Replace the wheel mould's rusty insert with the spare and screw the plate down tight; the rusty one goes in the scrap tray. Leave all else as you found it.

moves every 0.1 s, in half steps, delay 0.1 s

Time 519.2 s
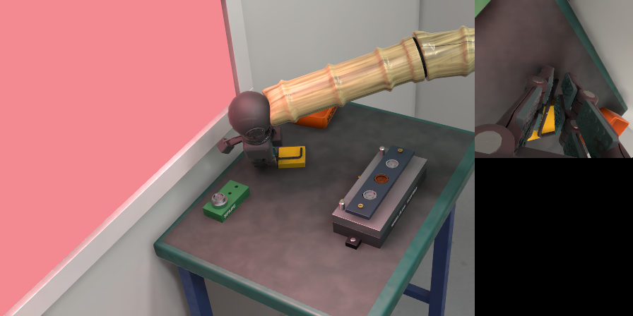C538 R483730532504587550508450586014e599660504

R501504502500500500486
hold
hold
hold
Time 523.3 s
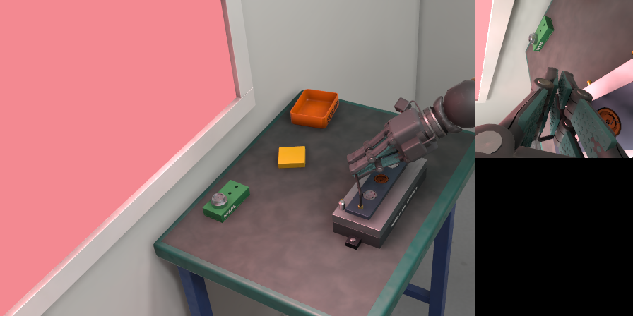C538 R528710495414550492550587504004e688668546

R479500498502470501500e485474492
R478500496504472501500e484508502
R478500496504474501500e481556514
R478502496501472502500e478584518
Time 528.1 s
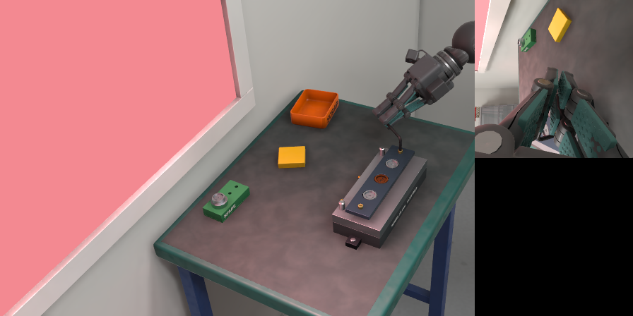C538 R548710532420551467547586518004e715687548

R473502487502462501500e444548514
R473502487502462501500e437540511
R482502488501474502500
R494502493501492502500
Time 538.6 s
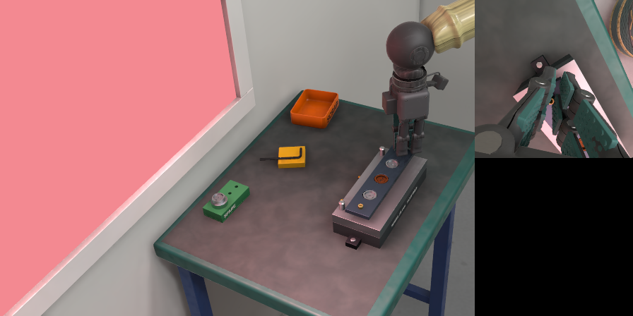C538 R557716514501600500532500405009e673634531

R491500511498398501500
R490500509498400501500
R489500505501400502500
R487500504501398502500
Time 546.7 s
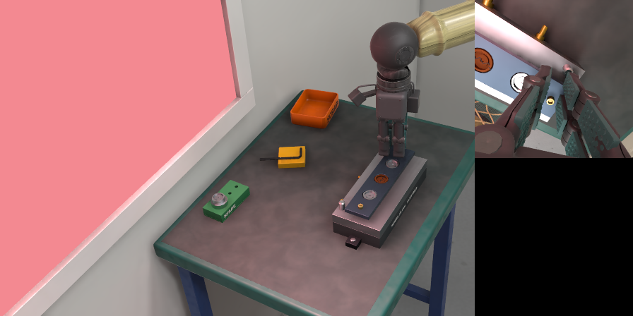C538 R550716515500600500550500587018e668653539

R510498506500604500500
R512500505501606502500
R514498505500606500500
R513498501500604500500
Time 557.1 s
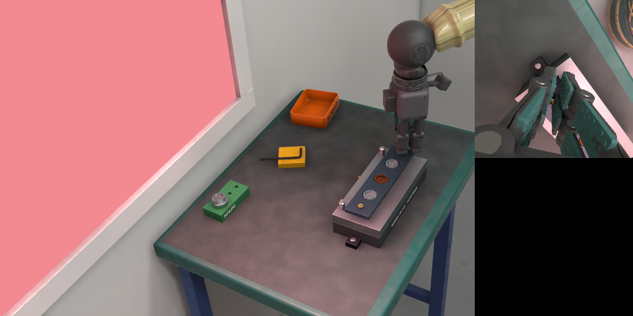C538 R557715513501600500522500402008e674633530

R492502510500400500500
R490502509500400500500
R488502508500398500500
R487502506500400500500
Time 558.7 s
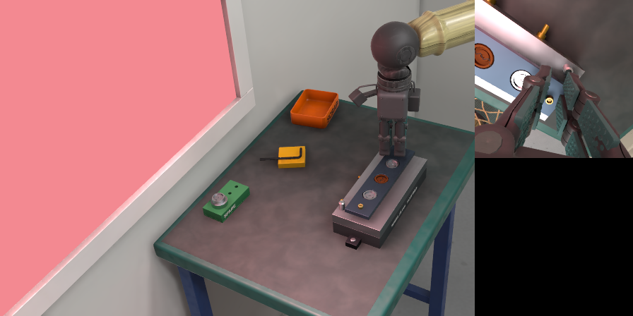C538 R550715514500600500528499596018e668656540

hold
hold
R502500506500544500500
R505500509500590500500
R509498510500604500500
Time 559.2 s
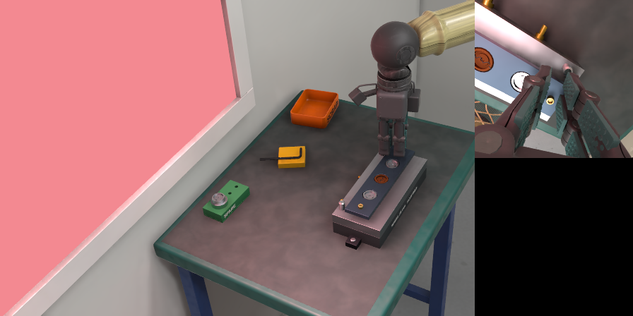C538 R550715514500600500550500587018e668653540

R510498508500602500500
R512500505500604500500
R511500503500604500500e512478492
R513498501500602500500e512478492
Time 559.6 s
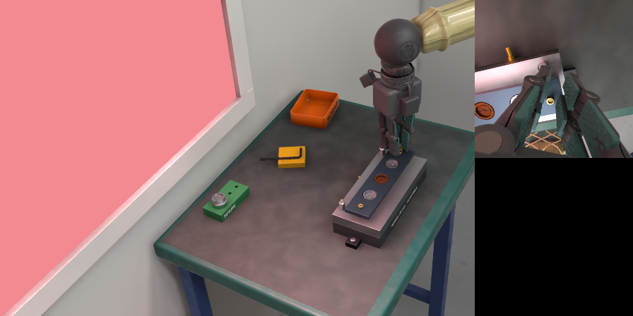C538 R553715516500600500597500525018e671648538

R512498499500602500500
R513500496500602500500
R511500493500602500500
R510498491500602500500
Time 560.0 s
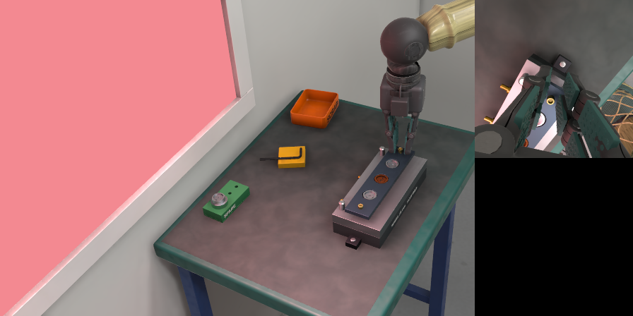C538 R555715516500600500587500450018e674641535

R508498490502602499500
R507498488500602500500
R503500487500602500500
R503500487500604500500
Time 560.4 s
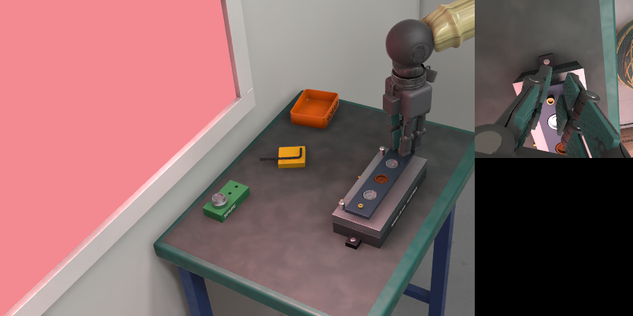C538 R557715513500600500526500403018e674633530

R498498486500602500500
R496498487500602500500
R494500487500604500500
R490498488500606500500
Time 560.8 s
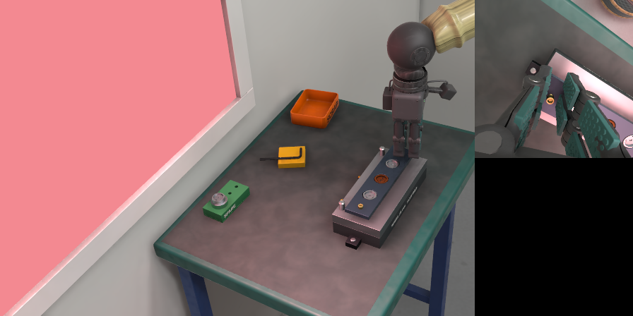C538 R557715511500600500450500413018e671623523

R489498491500608500500
R488498493500608500500
R486498495500606500500
R487498497500606500500
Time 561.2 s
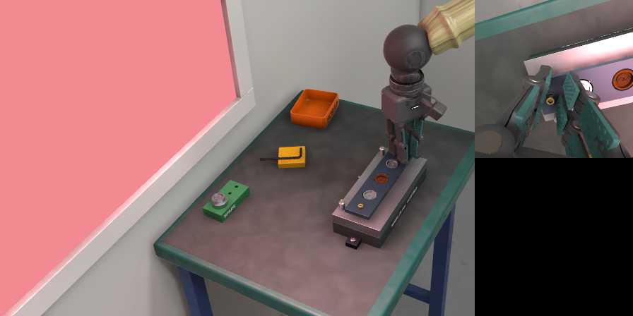C538 R554715509500600500402500478018e665612513

R486500502500606500500
R488500503502590499482
R494498502502548499500
R500498500500514500500
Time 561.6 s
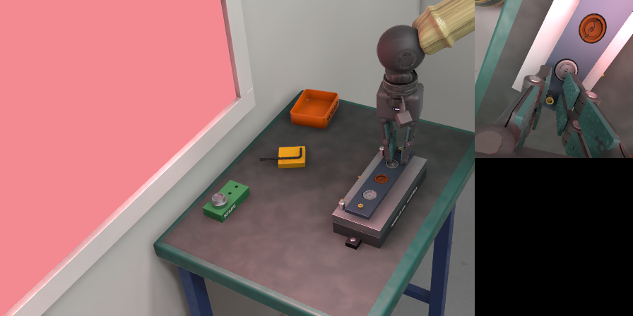C538 R552715509501600500411501547010e660605503

R500498500
R502498499500482500500
R507498496500440500500
R512498497500406500500
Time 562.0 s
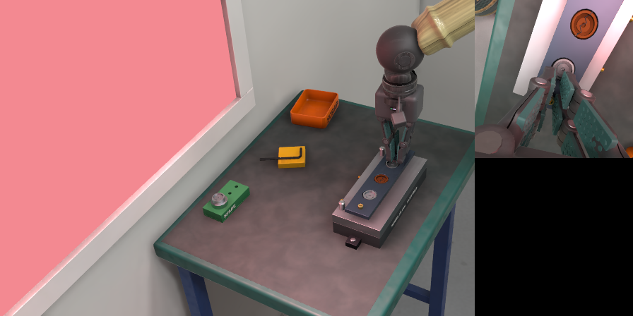C538 R552715509501600500408501538009e662607506

R514498498500394500500
R513498503500392500500
R512498505498392501500
R510498508500394500500
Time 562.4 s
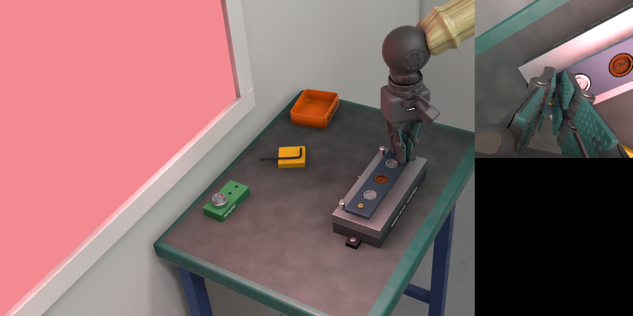C538 R555715509500600500408501460009e669618519

R509498510500394500500
R507498511500394500500
R503498512500396500500
R501498512500396500500
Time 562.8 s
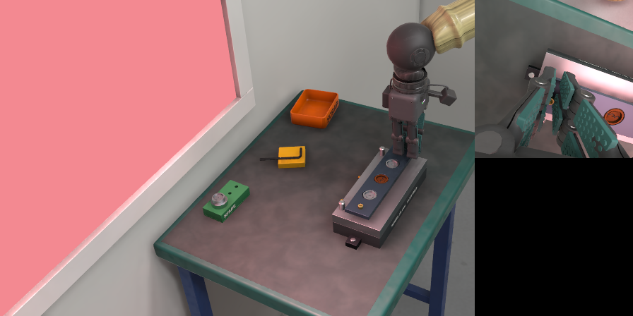C538 R557715511501600500466500406009e673629527

R499498513500398500500
R497498513500398500500
R495498512500398500500
R492498510500398500500
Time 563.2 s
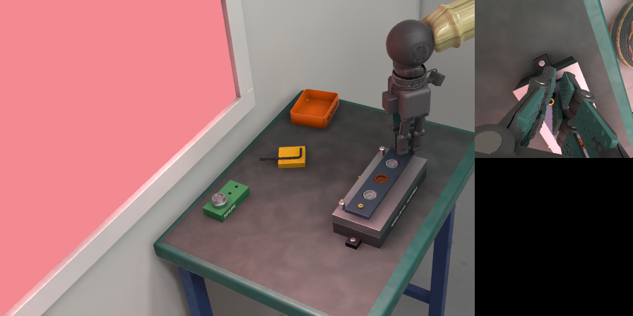C538 R557715514501600500543500410009e674638533

R490498509500398500500
R489498507498398501500
R487498504498398501500
R486498502501400502500
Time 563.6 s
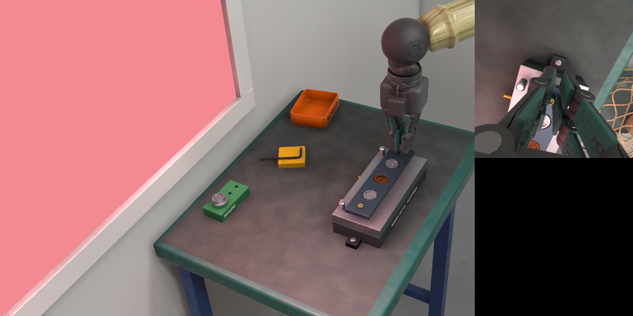C538 R555715516501600500594499466009e672646537

R487498499501398502500
R487498497500398500500
R488498495500398500500
R488498493498398501500
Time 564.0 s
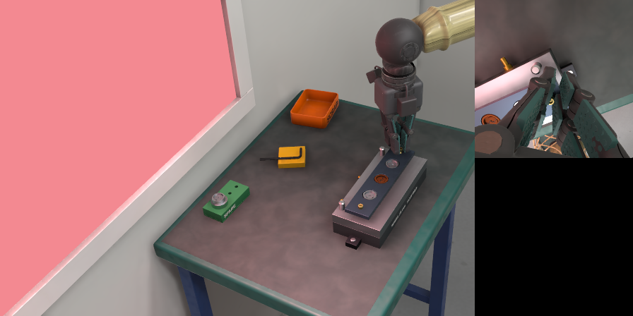C538 R552715516501600501591499542009e670651539

R491500490498398501500
R492502488500396500500
R495498491500422500500
R498496494500464500500
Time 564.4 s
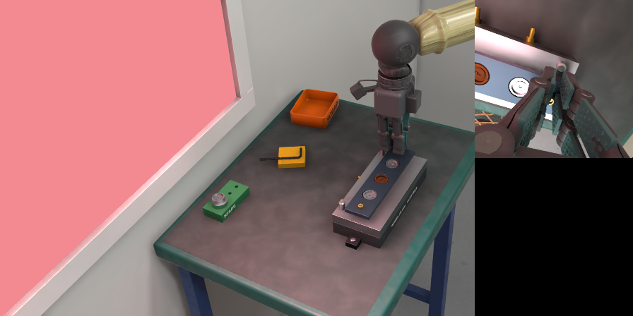C538 R550714514500600500536500593009e668656541

R499494498
hold
hold
hold
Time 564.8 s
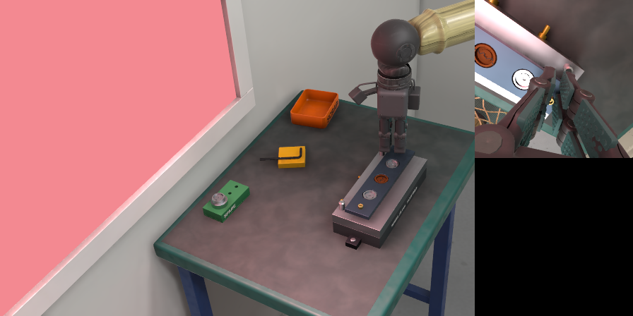C538 R550714514500600500528500596009e668656541

R500502500
R500504500
R499504498
R499502498500500500510
R500500500500500500509
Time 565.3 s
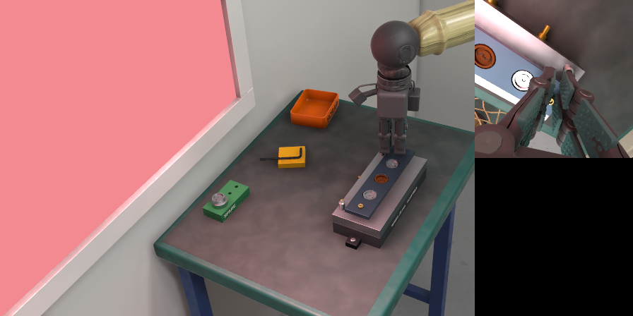C538 R550715514500600500528500596010e668656541

hold
hold
R499496498500502500500
R496480495500516500500
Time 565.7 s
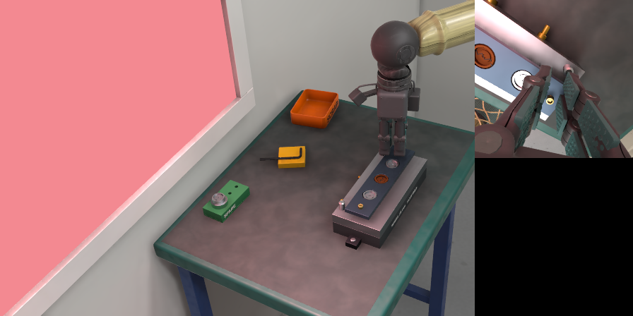C538 R550714514500600500529500596018e668656541

R493464489500534500500
R488470478500560500500
R486488471500586500500
R483498469500596500500
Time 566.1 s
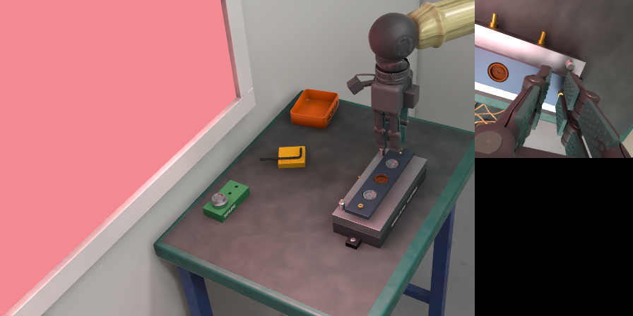C538 R548709509500600500567500574018e665650537

R483500467500598500503
R483498467500598500500
R483498467500598500500
R483498469500598500500
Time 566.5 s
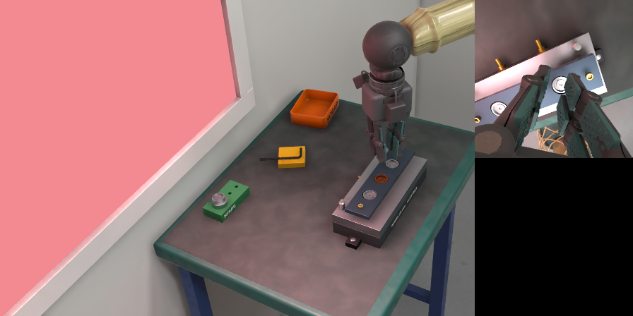C538 R544709502500600500600500509021e660641532

R483498469500598500500
R483498467500600500500
R483500467500602500500
R483500467500602500500
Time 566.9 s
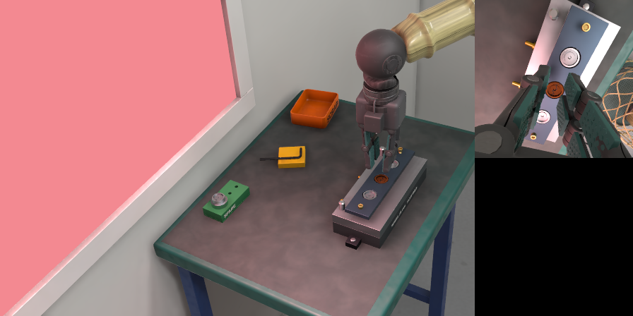C538 R540709495501600500578500437021e655632525

R483498467500602500500
R483498467501602502503
R482498465501604502500
R482498465500604500500
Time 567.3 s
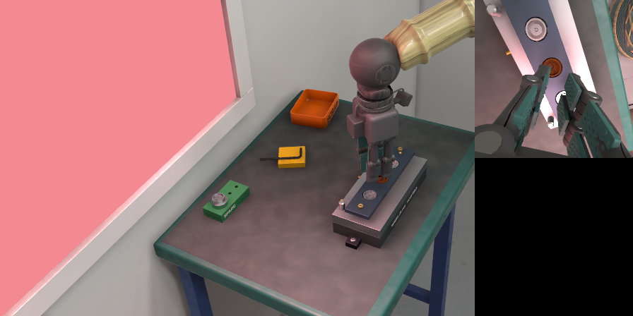C538 R536709488500600500510500401024e650622515

R481498468500604500500
R483500467500606500500
R482498465500608500500
R482498464500608500500e470446421
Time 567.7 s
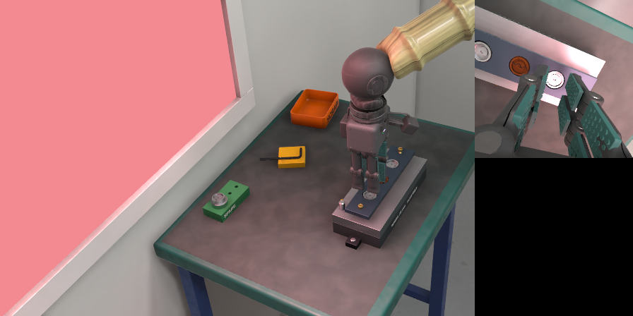C538 R532709481501600500435501424024e643611502

R480498466500608500500e468446413
R480498466500608500503
R482498465500608500500
R483498467502602499500
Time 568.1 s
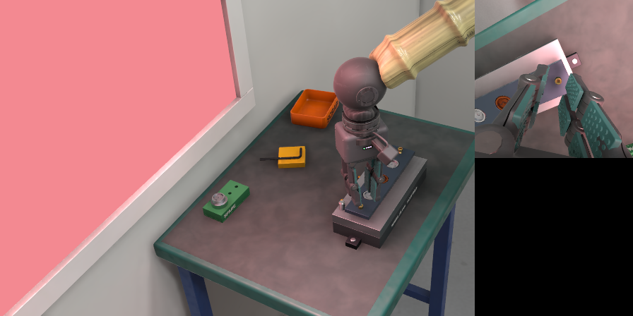C538 R528709473501600499400501497027e636600482

R488498478502566499500
R496500493501524502500
hold
R502500501
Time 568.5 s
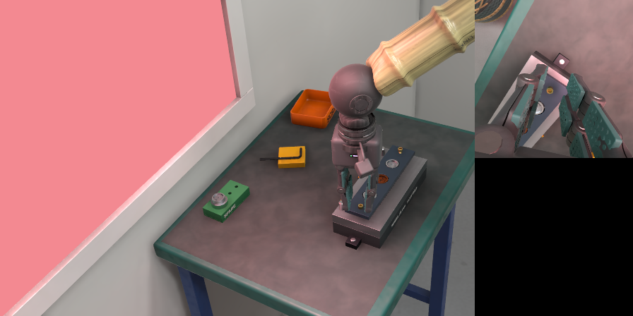C538 R527709471500600500404500527027e634597475

hold
hold
hold
hold
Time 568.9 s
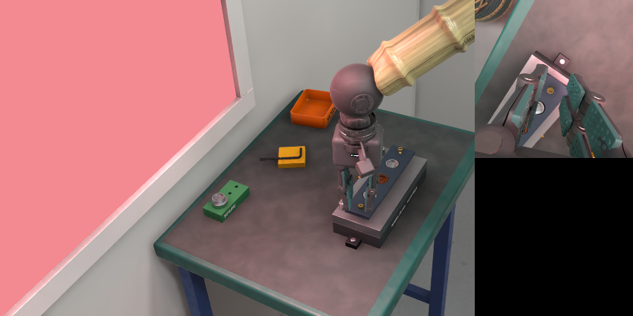C538 R527709471500600500404500526027e634597475

hold
R500518500499500498492e494512516
R500534500499500498491e491524534
R500534500e493524535
R499522498e497518528
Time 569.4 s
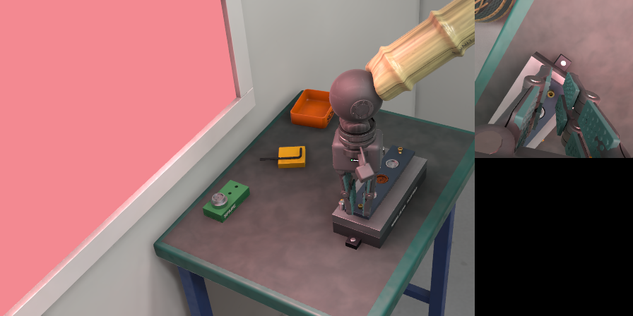C538 R527714471501600500404501526018e632601480

R499510498e500514523
R500504500500500500482e503512520
R500502500e504506513
Re501502504
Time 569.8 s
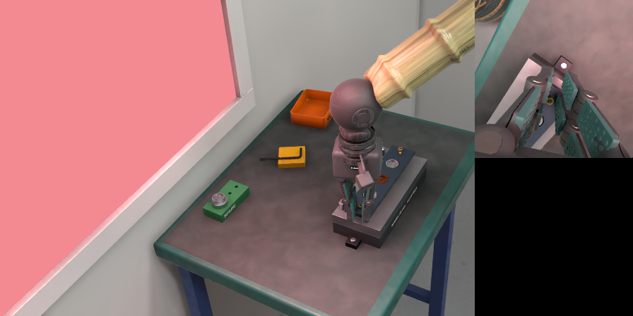C538 R527716470501600500404501526008e632603484

hold
R500500500500492500500
R506500498500452500500
R512500499500408500500
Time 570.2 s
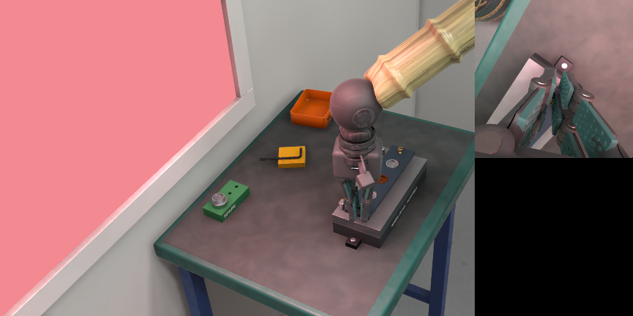C538 R527716470501600500402501519008e633605487

R513500503498386501500
R514500505498384501500
R510500508498386501500
R509500510498388499500
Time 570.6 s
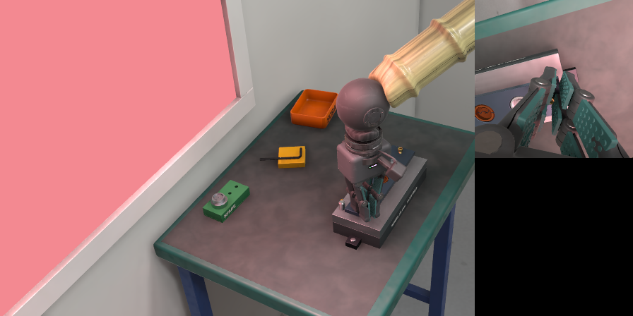C538 R530716471501600501420501439008e638616504

R505500511498390499500e512552557
R504500513498390501500
R499500513500392500500
R497500513500394500500
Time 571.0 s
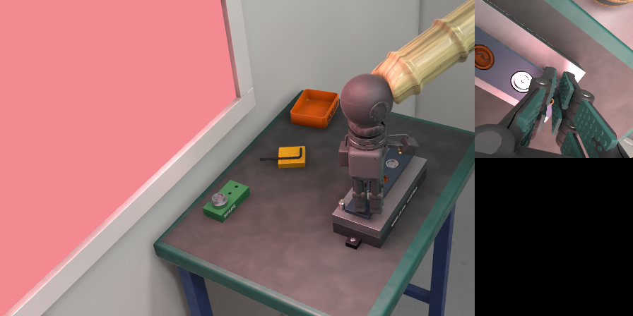C538 R532716474501600500493500400008e640627515

R495502512500394500500
R492502510498394501500
R490502509498396501500
R489502507500398500500
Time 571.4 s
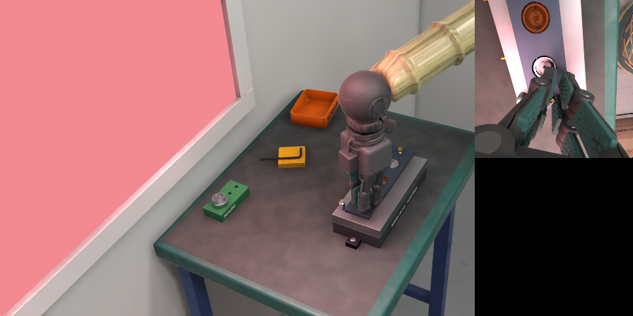C538 R531716477501600500567500426008e640638523

R487502506501400502500
R487502504501400502500
R485502500500400500500
R485502498500398500500
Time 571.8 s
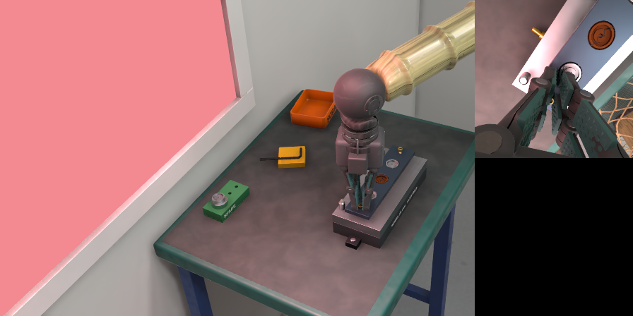C538 R528715478500600501600500494008e637647526

R486502495500394500500
R488502493498394501500
R489502491498396501500
R490502488500396500500
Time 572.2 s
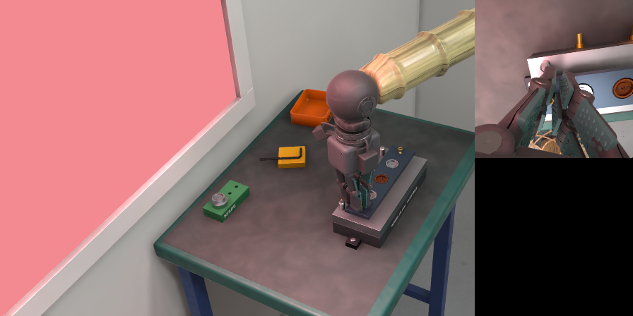C538 R525715477500600500574499567008e634655528

R492502488500394500500
R496502487498396501500
R498502486498396501500
R501502487498402501510
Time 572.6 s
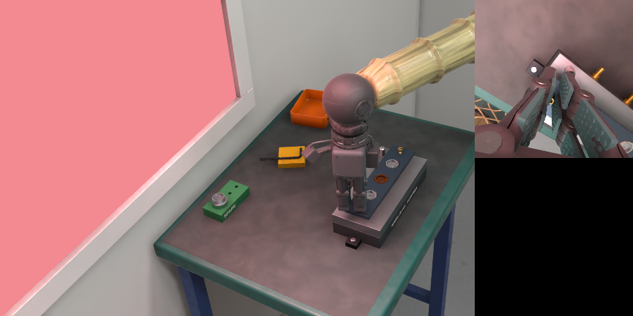C538 R524715475500600500503500600008e631661529

R500502492498440501500
R501502496500478500500
R499500498
hold
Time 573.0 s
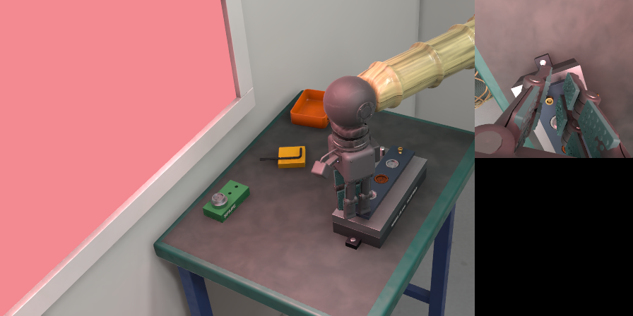C538 R524715473500600501466500594018e631663530

hold
hold
hold
R499500504500544500500
R499500511500590500500
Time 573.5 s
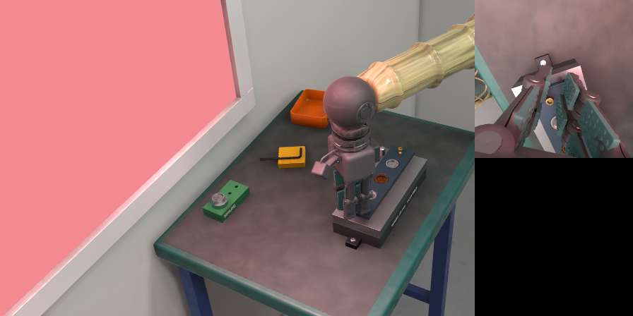C538 R524716473500600500471500596018e631662529

R502500514500604500500
R504498513500604500500
R505498511500606500500
R508500508500606500500e513476496
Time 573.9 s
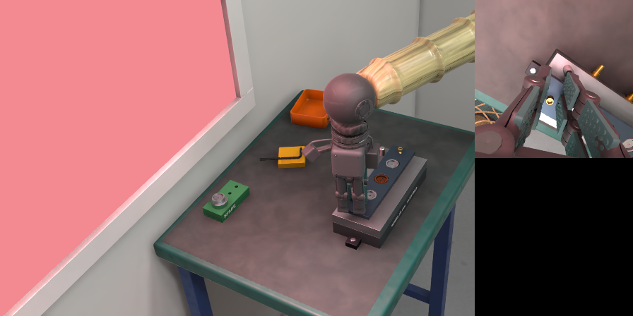C538 R525715476500600500547500588018e634655528

R510500508501604502500
R512500507500606500500
R513500503500606500500
R513498501500602500500
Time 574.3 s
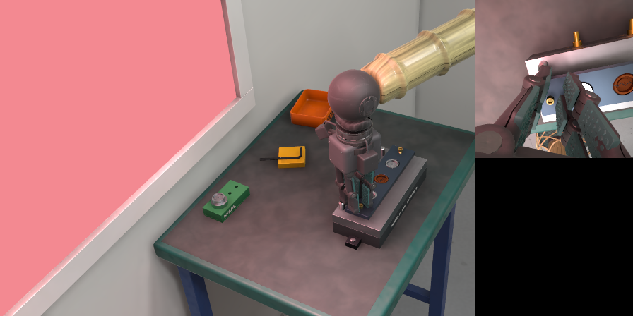C538 R527716478500600500596500526018e637648527

R512500499500602500500
R512500497500600500500
R511498493500600500500
R510498491500602500500
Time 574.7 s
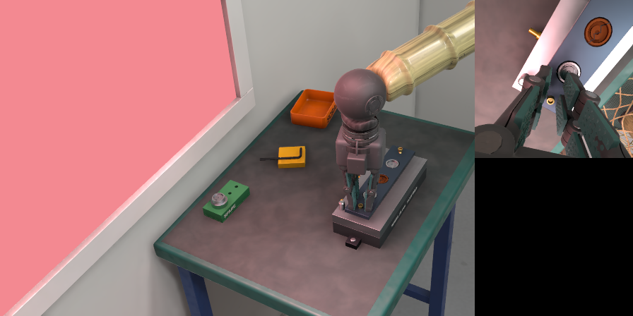C538 R530716478500600500587500451018e640640524

R509500489500604500500
R507500488500604500500
R503498489500606500500
R501498487500606500500
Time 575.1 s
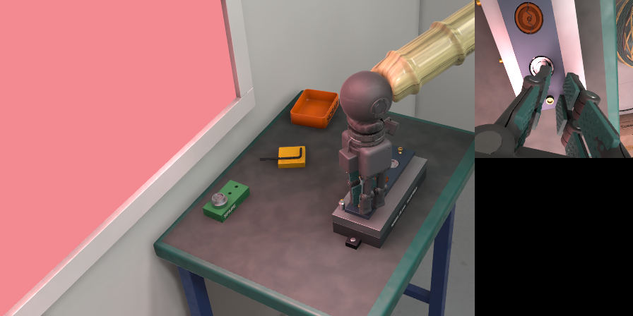C538 R531716475500600500526500403018e641630517

R498498486500606500500
R496498485500608500500
R494500485500610500500
R490500488500610500500
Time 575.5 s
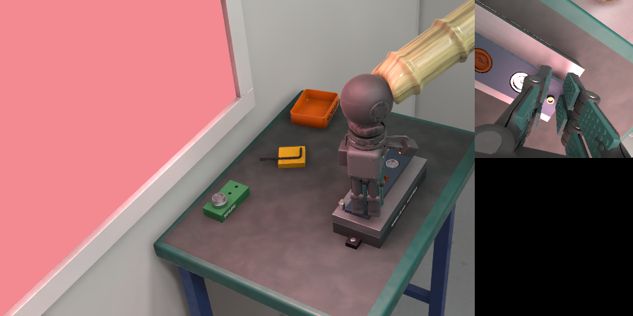C538 R531716472501600500447500415018e639619507

R489498491500612500500e483444432
R488498495500614500500
R487498497500616500500
R485500500500608500482
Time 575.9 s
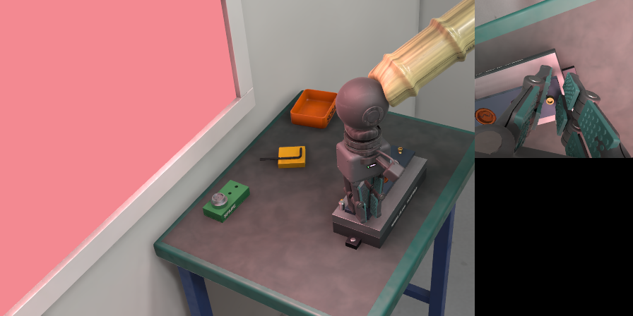C538 R528716470501600500401501486018e635607492

R490500501502568499500
hold
R500500500500502500500
R500500500500490500500
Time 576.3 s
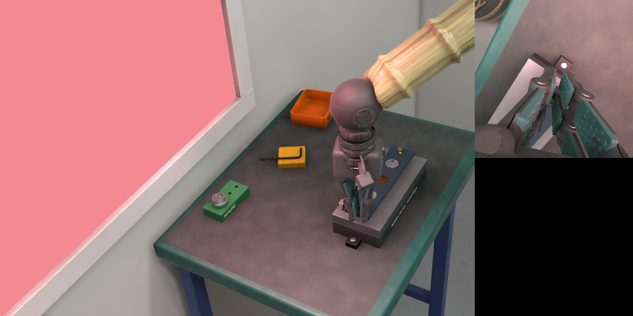C538 R527716470501600500404501527008e633604486

R506500498500450500500
R512500499498406501500
R513500503498386501500
R514500505498384501500e520550573
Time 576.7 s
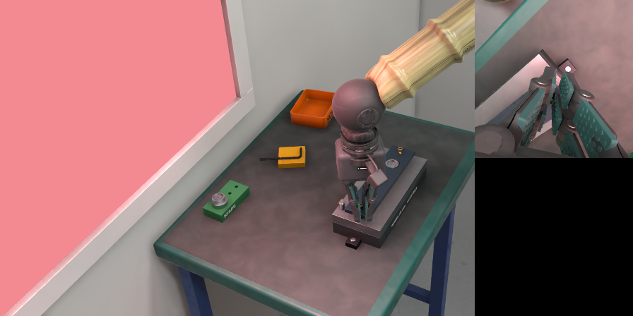C538 R529716470501600501402501479008e636611497

R510500508498386501500e519550567
R509500510498386501500
R506500513500386500500
R504500513500388500500
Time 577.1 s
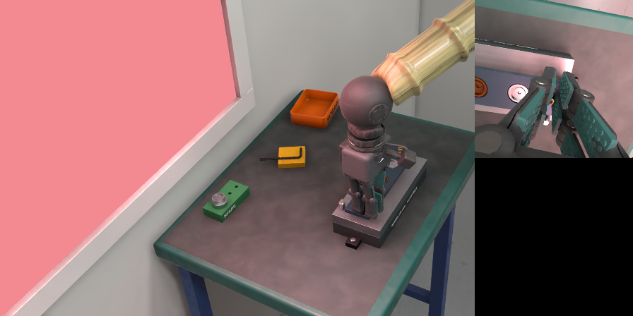C538 R531716472500600500452501412008e640622511

R499500513500392500500
R497500513500392500500
R495500512500394500500
R492500510500394500500
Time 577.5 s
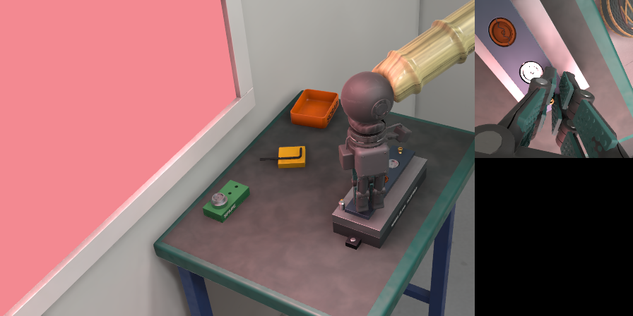C538 R532715475500600501532500405008e641633520

R490500509500394500500
R488500508500396500500
R487500506500398500500
R487502504498398501500
